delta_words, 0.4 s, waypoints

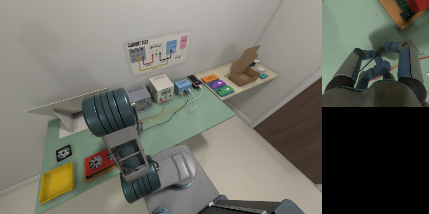R -155 703 334, 9 99 4, -42 0 91, 1, tips 0 -11 157, 45 0 158, 0 9 157, 24 0 99. Base. Head -28 51. Camera 737, 0 78 62, 100 0 0

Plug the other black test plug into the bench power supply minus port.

R up 20 ccw 1 close 1t500507499i500500500m500486491r500500500 E501500
